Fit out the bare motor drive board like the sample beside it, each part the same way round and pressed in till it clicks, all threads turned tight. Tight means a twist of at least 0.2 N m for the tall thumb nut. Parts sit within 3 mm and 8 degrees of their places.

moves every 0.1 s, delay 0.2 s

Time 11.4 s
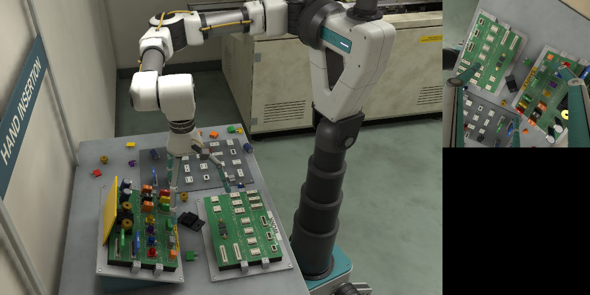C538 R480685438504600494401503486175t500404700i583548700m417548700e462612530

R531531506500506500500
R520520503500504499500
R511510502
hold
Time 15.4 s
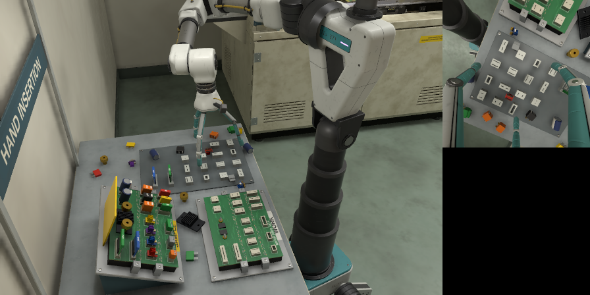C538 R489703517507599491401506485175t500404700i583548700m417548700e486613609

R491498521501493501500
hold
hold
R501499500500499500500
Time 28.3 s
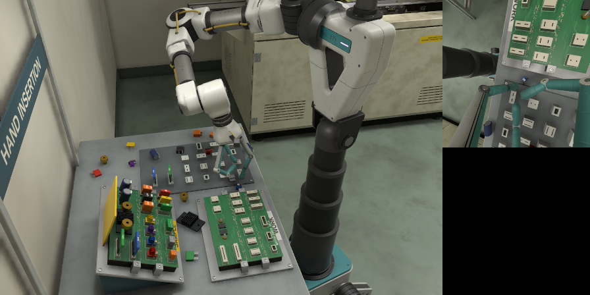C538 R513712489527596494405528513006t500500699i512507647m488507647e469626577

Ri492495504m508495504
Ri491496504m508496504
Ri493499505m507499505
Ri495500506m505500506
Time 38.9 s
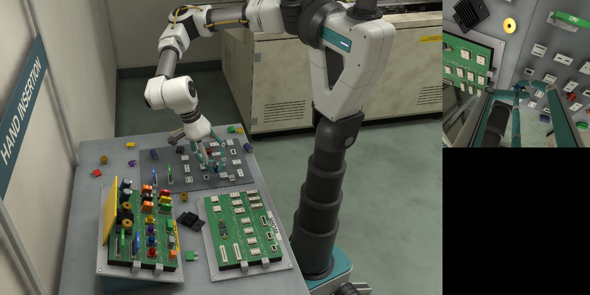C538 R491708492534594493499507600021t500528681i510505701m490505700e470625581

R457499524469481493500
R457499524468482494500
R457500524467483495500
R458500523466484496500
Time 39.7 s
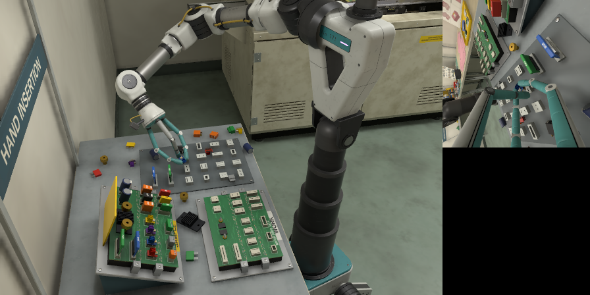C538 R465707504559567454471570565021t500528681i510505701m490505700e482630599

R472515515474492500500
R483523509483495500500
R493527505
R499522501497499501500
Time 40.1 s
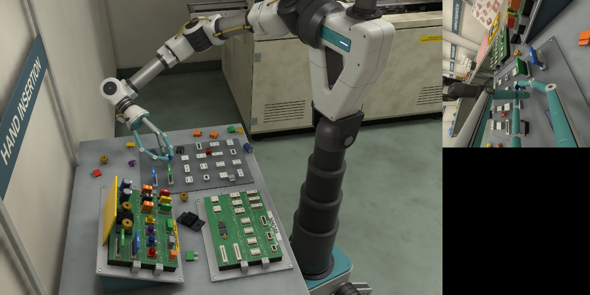C538 R453709509566548442467588535021t500528681i510505701m490505700e481639592

R501514500
hold
hold
hold
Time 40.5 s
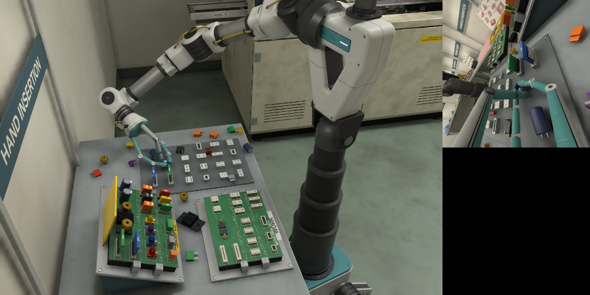C538 R452715510566545441466589530021t500528681i510505701m490505700e480645586

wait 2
Ri503502500m497502500
Ri503502499m497502499
hold
Ri503502500m497502500
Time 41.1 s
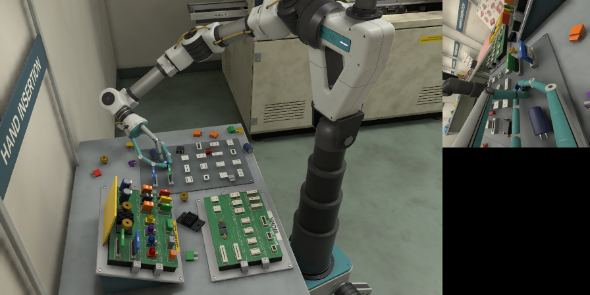C538 R452716510566546441466589530021t500528681i511505701m490505700e480645586

hold
Ri502501500
Rm499501500
Ri500501499
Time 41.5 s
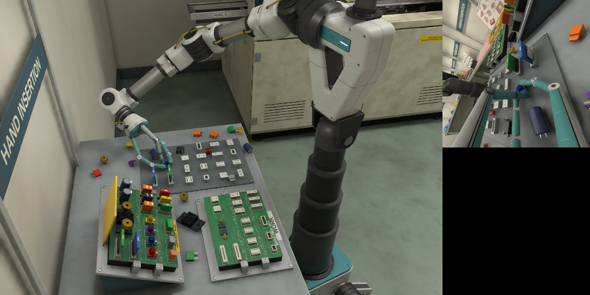C538 R452716510566546441466589530028t500528681i515508700m486508700e480645586

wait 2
R503497499504500504500
R504495498508500509500
R505493497512500514500
R505491496515500517500e503470527
R506491495518500520500e502466526
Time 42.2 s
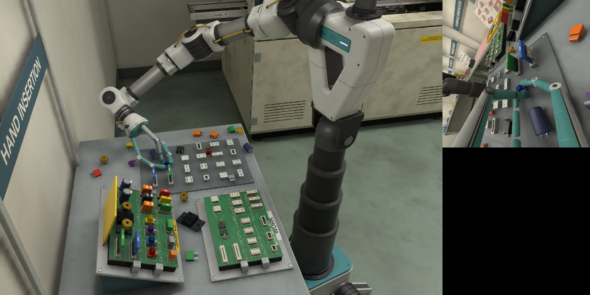C538 R452716510565550442463587533029t500528681i515509699m485508700e480643588

R506491495520500523500
R508491494522500525500
R508491494523500526500
R509491493524500527500
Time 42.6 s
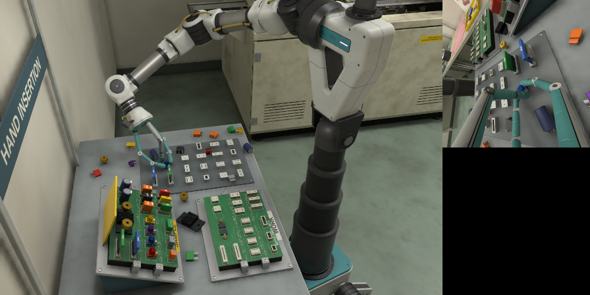C538 R453715509552572454446570548029t500528681i515509699m485508700e481633596

R508491492524500527500
R509492492524500527500
R509493492524500527500
R508495492524500527500
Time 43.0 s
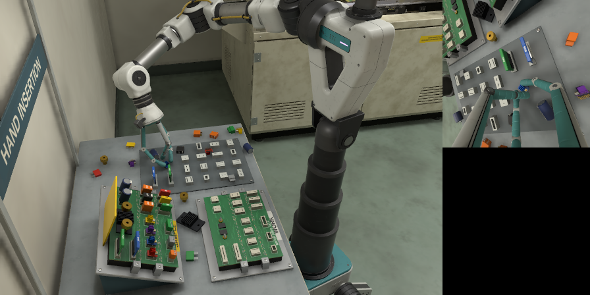C538 R454714509528593475430537561029t500528681i515509699m485508700e480624599

R507495493523500526500
R507496493522500525500
R506496493520500523500e478498458
R507497494519500522500
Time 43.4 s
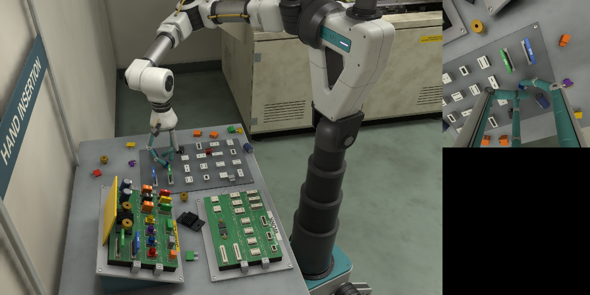C538 R455714509499600501425499566029t500528681i515509699m485508700e475621592

R506497494518500520500
R506498495517500519500
R505498495515500517500
R505498495513500515500
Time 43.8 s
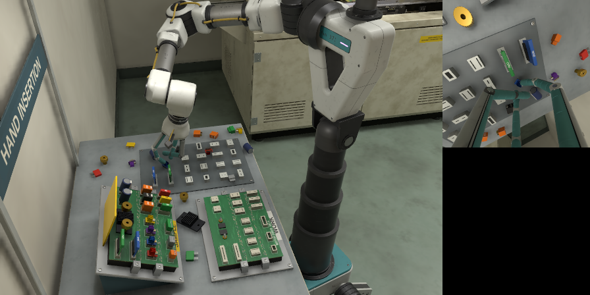C538 R455713508475594521429467562029t500528681i515509699m485508700e468621578

R505498496512500513500e492503461
R505499497511500512500e492498464
R504499497509500510500e494497467
R503499498506500507500e496497479
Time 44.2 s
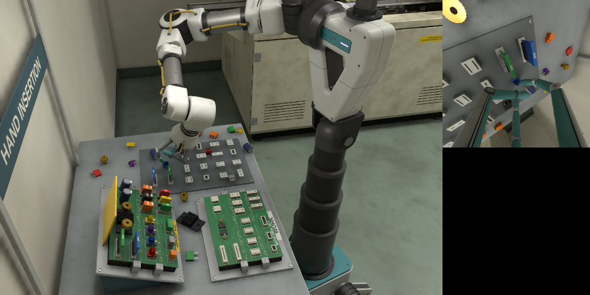C538 R455712508459584535437446555029t500528681i515509699m485508700e464623564

R502499499
hold
hold
hold
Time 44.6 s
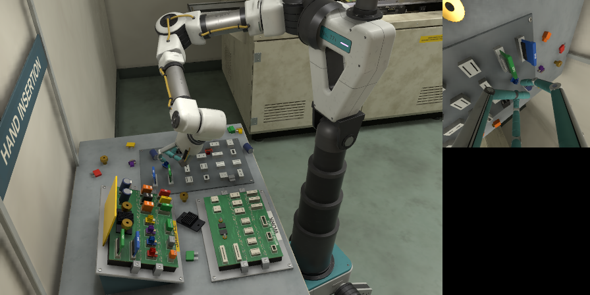C538 R455711507452577542442436551029t500528681i515509699m485508700e463622555

hold
Rt500493504
hold
Rt500493504
Rt500493504
Rt500494504
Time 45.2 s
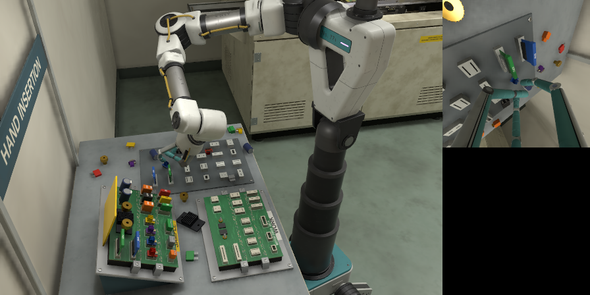C538 R455711507452577542442436551025t500522685i515509699m485508700e463622555

Rt500495503
Rt500497503
hold
Rt500499501
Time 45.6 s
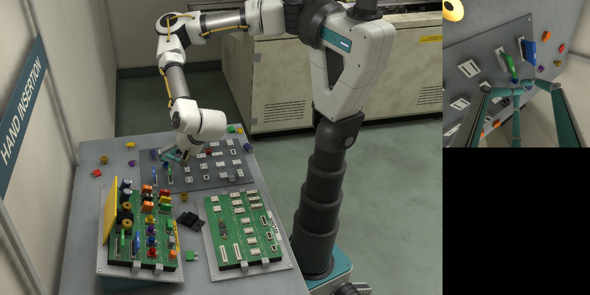C538 R455711508452577542442436551020t500514689i515509699m485508700e463622555

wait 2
R500504500
R499509501e500499498
R498513502501501500500e499497496
R497513502e499497495
R497511502e499497497
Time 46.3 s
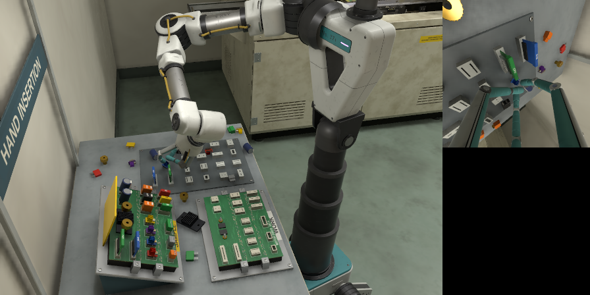C538 R455713508452577542442436551019t500513691i515509699m485508700e463622555

R499509502
hold
R501502501
hold
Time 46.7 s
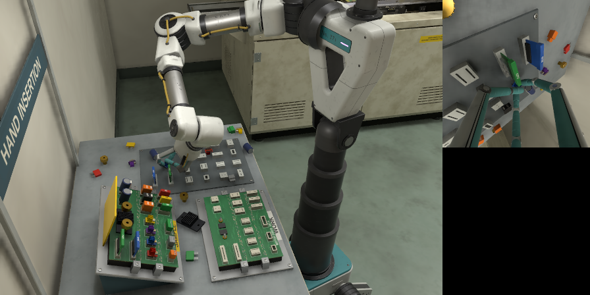C538 R453717509452577543443436551019t500513691i515509699m485508700e462622553

hold
R501499499
hold
Ri496497501m505497500
hold
Ri496497501m505497500
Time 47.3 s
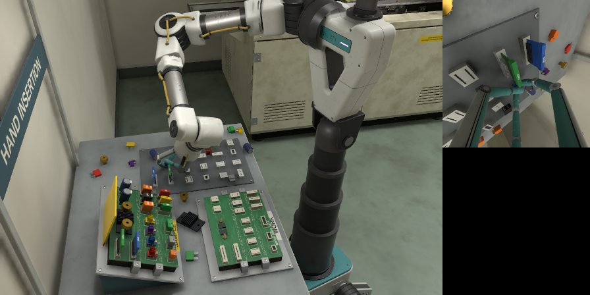C538 R453717509452577543442436551019t500513691i515509699m485508700e462622553

Ri494497499m506497500
Ri493497499m506497500
Ri492497499m507497499
Ri492497498m509496498
Ri490496497m511496496
Ri489496496
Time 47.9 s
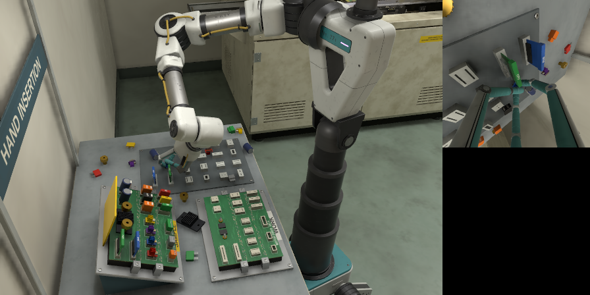C538 R453717509452577543443436551011t500513691i511506701m490505701e462622553

Rm511497496
hold
hold
R501496500
R501492500
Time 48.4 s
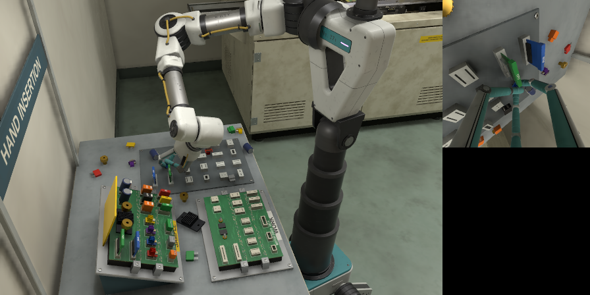C538 R453717509452577543443436551010t500513691i510505701m491504701e462622553

R501488500
R501487499
R501490499
hold
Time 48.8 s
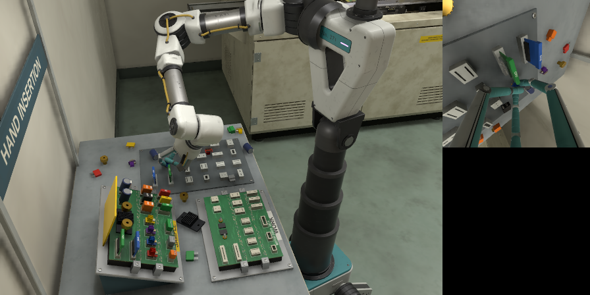C538 R453715509452577543442436551010t500513691i510504701m491504701e462621553

hold
hold
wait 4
R509484493e497485491
R517468484499501500500e495470479
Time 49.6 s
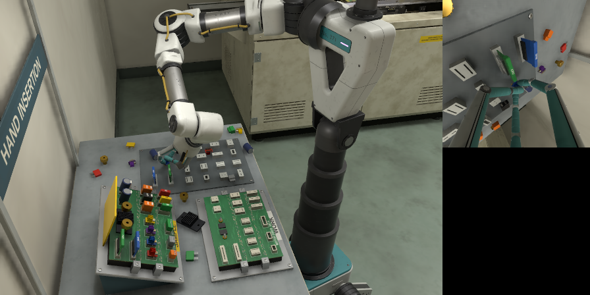C538 R453714509452577543442436551010t500513691i510504701m491504701e462620554

R527455472496505500500e494451463
R534452464493510499500e496443457
R534463459489518498500e498459464
R532478458485525497500e500481476
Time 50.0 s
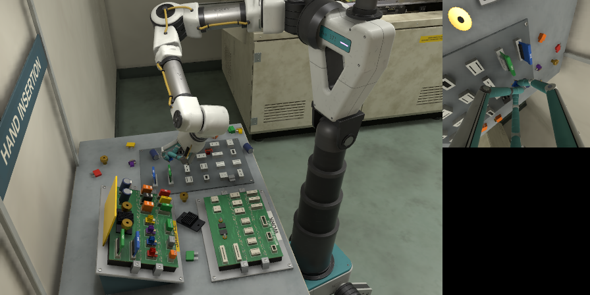C538 R458705503453578542444437554010t500513691i510504701m491503701e461612548

R529491458484531496500
R526497459483533495500
R526499458484534495500
R526500459486534495500
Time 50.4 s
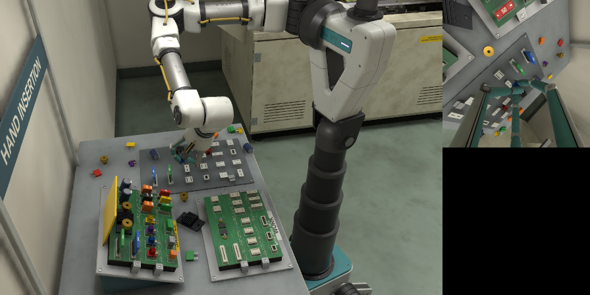C538 R469698490467585540459449576010t500513691i510504701m491503701e460603537

R526500458488535494500
R526501458490536493500
R526501458491536493500
R526501459493536493500
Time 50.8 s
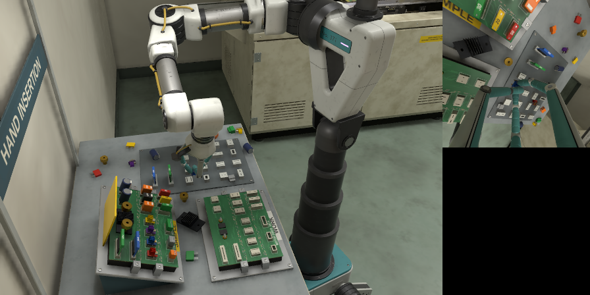C538 R479699477487593535489463592010t500513691i510504701m491503701e461608533

R526502459495536493500
R525502459497536492500
R526502459499536491500
R526502458501536490500
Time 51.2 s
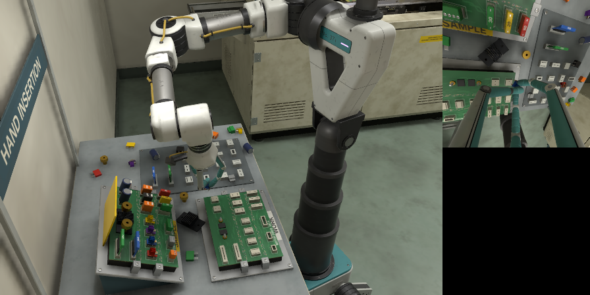C538 R488700463508595530524469592010t500513691i510504701m491503701e462615528

R526502458503536490500
R526503459505536489500
R525503459506535489500
R526504459508535489500
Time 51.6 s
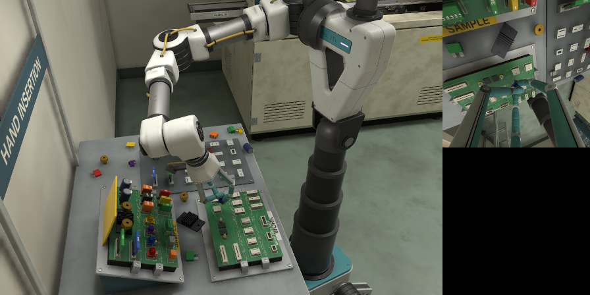C538 R498701450529593524555464575010t500513691i510504701m491503701e465622521

R526504459510534488500
R525503460511532488500
R524504463511529488500
R521504467511525489500
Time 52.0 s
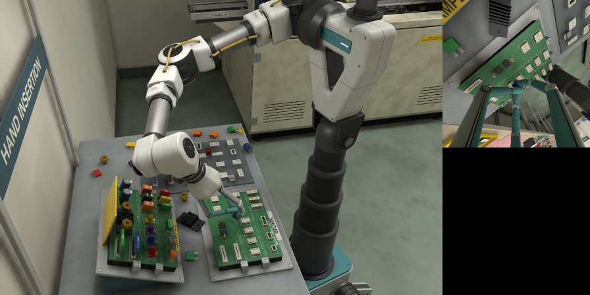C538 R507701436548586518573449546010t500513691i510504701m491503701e469629513

R516512476508518492500
R510518485505511495500
R506517493
hold
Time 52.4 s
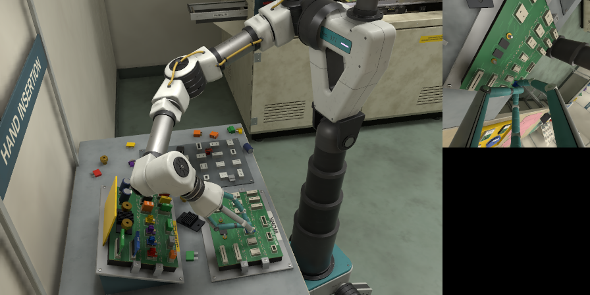C538 R514703426562578513575437520010t500513691i510504701m491503701e474635506

R502504499500501500500
hold
hold
R501499500
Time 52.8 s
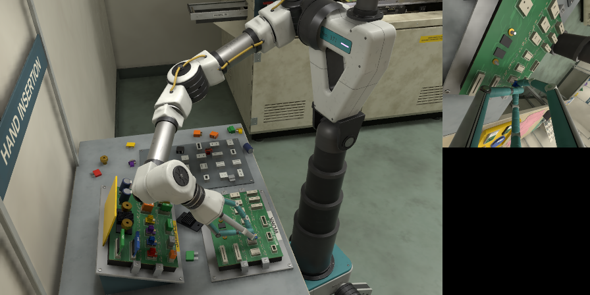C538 R515707425563577512575436517010t500513691i510504701m491503701e476638505

hold
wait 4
R503498500499500507500
R506497501498499515500
R508495501497499521500
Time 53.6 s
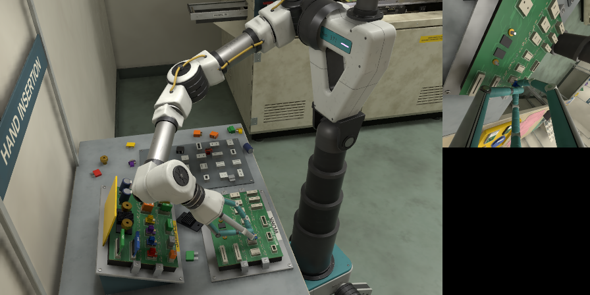C538 R515707425563577511575436516010t500513691i510504701m491503701e476638505

R508496501497499522500
R506498501498500516500
R504501500
R502503500
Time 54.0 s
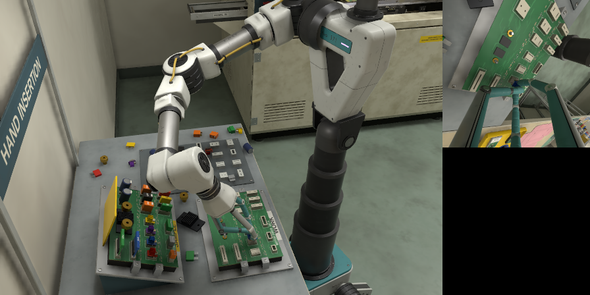C538 R516707425545589509587454519010t500513691i510504701m491503701e473633506

hold
R503501500
R504500500
R505500500
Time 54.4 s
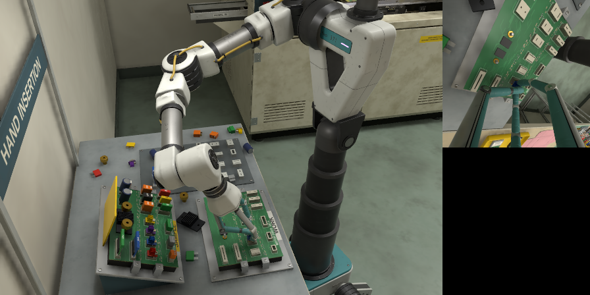C538 R515708425541591509589458519010t500513691i510504701m491503701e472631506

R505499500
hold
R503500500
R501501500501500496500
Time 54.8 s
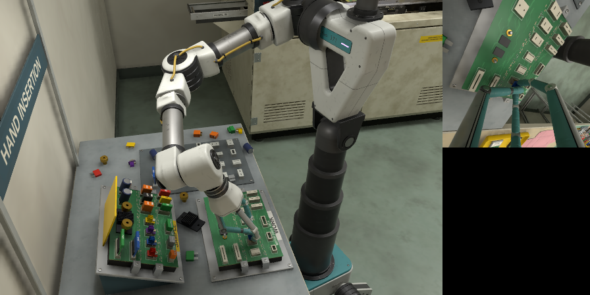C538 R517708426541591509589458519010t500513691i510504701m491503701e472631506

R498503499502500492500
R496505499502500487500
R495506499502500485500
R495507499502500484500
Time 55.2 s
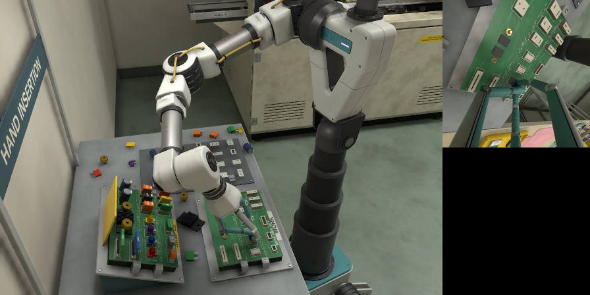C538 R517708425546588510586453519010t500513691i510504701m491503701e473632506

R495508499503500485500
R496508499502500488500
R498507499502500492500
R500505500501500498500
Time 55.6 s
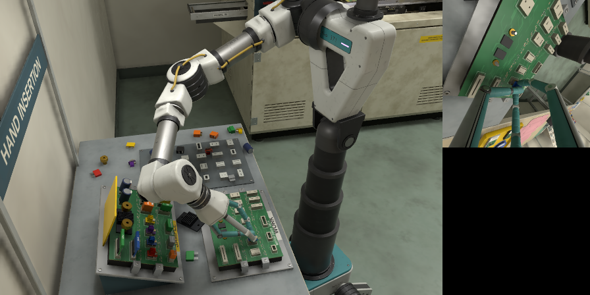C538 R515709425560579512577439517010t500513691i510505701m491504701e475637505

R501504500500500503500
R502503501499500505500
hold
hold
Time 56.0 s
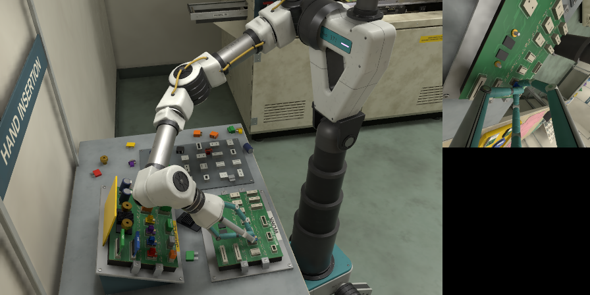C538 R515710425563577513575436517011t500513690i510505701m491505701e477639504

hold
hold
Ri505503500m495503500
Rt500498501m496502499
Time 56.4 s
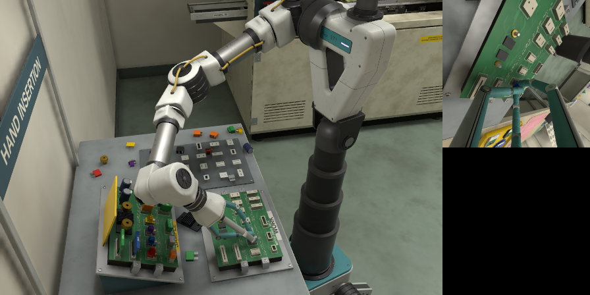C538 R515710425561578512576438517011t500513690i510506701m491505701e476639504

Rt500497501i505503499m496502499
Rt500493504i503502500m495503500
Rt500490505i500500501m497502501
Rt500490505i499499501m499501501
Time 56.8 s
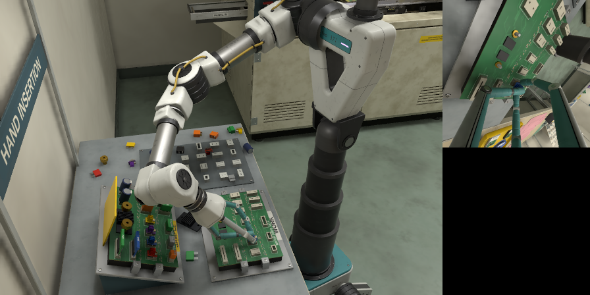C538 R515710425561578512576438517019t500516689i515509700m487507700e476639504

R502502500t500490505
hold
hold
Rt500492504
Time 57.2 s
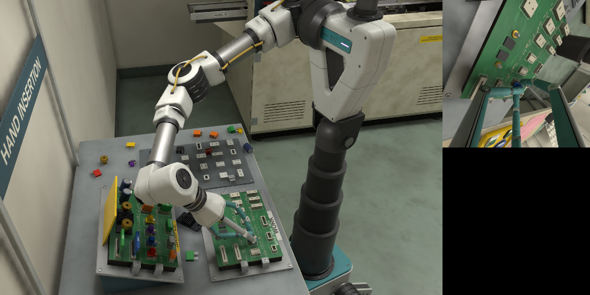C538 R515710425561578512576438517019t500513690i515508701m485509701e476639504

R502504500t500491506
R502506500
R502507500t500490507
R503509501t500488507
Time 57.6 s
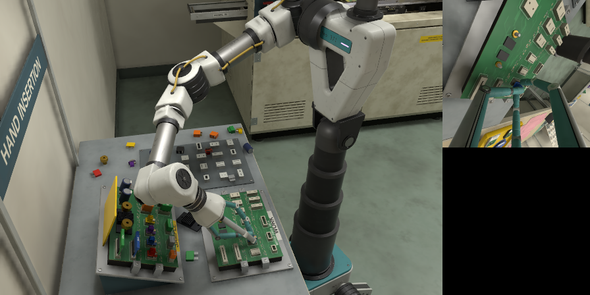C538 R515710425561578512576438517019t500514690i515508701m485509701e476639504

R503509501t500486507
Rt500484508
R504508501t500481508
Rt500479509
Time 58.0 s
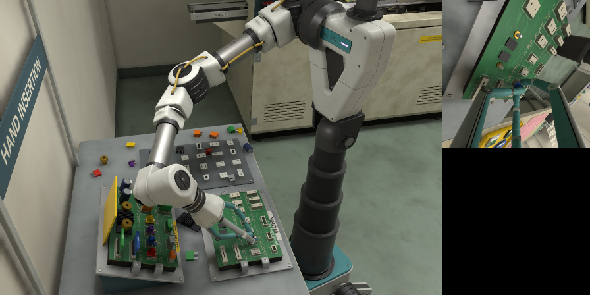C538 R514711425561578512576438517020t500515690i515508701m485509701e476639504

Rt500478509
Rt500477509
hold
R504509501t500478509
